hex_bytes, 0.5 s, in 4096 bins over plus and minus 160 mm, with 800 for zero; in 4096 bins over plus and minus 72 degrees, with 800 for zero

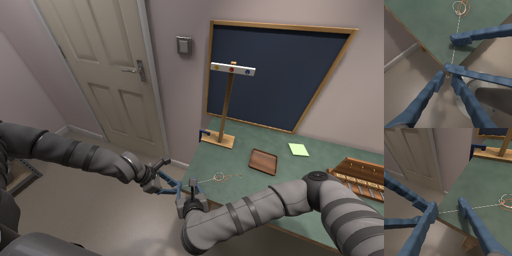R -21 611 323, -15 53 84, 97 -6 22, 46. L -75 629 316, 53 84 16, 28 0 -96, 16. Camera 633, 0 68 74, 100 0 0

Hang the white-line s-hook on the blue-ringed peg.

7FE7FC7F67FB8017F9A108018008008027F9801F15
